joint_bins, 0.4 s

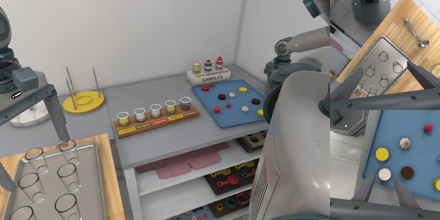R joints 68 136 -98 111 -83 63 -74, 60 -730 63, 0 0 -100, 72 -69 0, 54. L joints 107 30 -82 102 -71 103 -104, 551 112 315, 0 0 -100, 0 100 0, 128. Torso joints 694. Base. Camera 182 308 637, 33 -76 -56, -93 -37 -4

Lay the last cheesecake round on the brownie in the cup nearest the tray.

131 126 122 127 124 125 129 109 128 128 128 128 128 128 128 255 127 128 128 128
